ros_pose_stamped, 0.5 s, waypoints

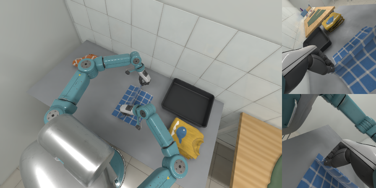R 402 117 899, -5 12 -99, -40 91 14, 0, tips 13 39 125, 17 52 126, 3 49 125. L 640 223 900, -6 13 -99, -39 91 14, 0, tips 14 -37 125, 20 -49 125, 4 -49 124. Base. Camera 259 -127 1692, 35 32 -88, 77 -64 7
right_pose: {position: {x: 0.4023, y: 0.1172, z: 0.8994}, orientation: {x: 0.207, y: -0.976, z: -0.067, w: 0.014}}
right_gripper: {position: 0.0000}
right_thumb: {thumb_x: 0.0130, thumb_y: 0.0393, thumb_z: 0.1254}
right_index: {index_x: 0.0171, index_y: 0.0517, index_z: 0.1258}
right_middle: {middle_x: 0.0032, middle_y: 0.0492, middle_z: 0.1254}
left_pose: {position: {x: 0.6397, y: 0.2231, z: 0.8995}, orientation: {x: 0.203, y: -0.977, z: -0.068, w: 0.016}}
left_gripper: {position: 0.0000}
left_thumb: {thumb_x: 0.0142, thumb_y: -0.0375, thumb_z: 0.1252}
left_index: {index_x: 0.0199, index_y: -0.0491, index_z: 0.1251}
left_middle: {middle_x: 0.0044, middle_y: -0.0487, middle_z: 0.1245}
base: {forward: 0.0000, left: 0.0000, turn_left: 0.000}

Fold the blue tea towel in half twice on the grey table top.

right_pose: {position: {x: 0.4044, y: 0.1127, z: 0.8936}, orientation: {x: 0.207, y: -0.975, z: -0.077, w: 0.015}}
right_thumb: {thumb_x: 0.0171, thumb_y: 0.0618, thumb_z: 0.1167}
right_index: {index_x: 0.0193, index_y: 0.0362, index_z: 0.1195}
right_middle: {middle_x: 0.0044, middle_y: 0.0422, middle_z: 0.1216}
left_pose: {position: {x: 0.6417, y: 0.2185, z: 0.8944}, orientation: {x: 0.203, y: -0.976, z: -0.078, w: 0.018}}
left_thumb: {thumb_x: 0.0173, thumb_y: -0.0599, thumb_z: 0.1163}
left_index: {index_x: 0.0196, index_y: -0.0356, index_z: 0.1194}
left_middle: {middle_x: 0.0047, middle_y: -0.0446, middle_z: 0.1225}
base: {forward: 0.0003, left: -0.0006, turn_left: 0.000}
